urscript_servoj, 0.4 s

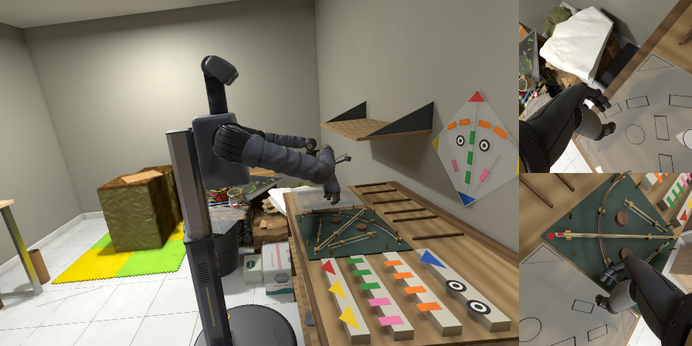R joints 63 -2 -78 65 56 -99 159, 534 67 925, 5 44 -89, -8 -89 -45, 28, tips 15 26 124, 23 69 125, 6 69 125, -10 40 66, -21 39 59. L joints 64 52 -77 77 64 -79 91, 574 372 929, -17 -39 -91, -39 -82 42, 28, tips 15 -25 125, 23 -69 125, 6 -68 125, -10 -40 66, -21 -39 60. Torso joints 802. Base. Camera 19 -1043 1427, 15 95 -27, 98 -18 -11
servoj([1.1037, -0.0291, -1.3582, 1.1358, 0.9806, -1.7309, 2.7708]) # right
rq_move(181) # right
set_thumb([0.015, 0.026, 0.124]) # right
set_index([0.023, 0.069, 0.125]) # right
set_middle([0.006, 0.069, 0.125]) # right
set_ring([-0.010, 0.040, 0.066]) # right
set_little([-0.021, 0.039, 0.059]) # right
servoj([1.1211, 0.9151, -1.3420, 1.3463, 1.1215, -1.3706, 1.5954]) # left
rq_move(179) # left
set_thumb([0.015, -0.025, 0.125]) # left
set_index([0.023, -0.069, 0.125]) # left
set_middle([0.006, -0.068, 0.125]) # left
set_ring([-0.010, -0.040, 0.066]) # left
set_little([-0.021, -0.039, 0.060]) # left
set_torso([0.802])
set_base([0.000, 0.000, 0.0000])

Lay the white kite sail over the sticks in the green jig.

servoj([1.0985, -0.0316, -1.3863, 1.1250, 1.0156, -1.6888, 2.8732]) # right
set_ring([-0.010, 0.041, 0.066]) # right
set_little([-0.021, 0.039, 0.060]) # right
servoj([1.1127, 0.8565, -1.3082, 1.1096, 1.1783, -1.3724, 1.6577]) # left
set_middle([0.006, -0.069, 0.125]) # left
set_base([0.000, 0.000, -0.0001])
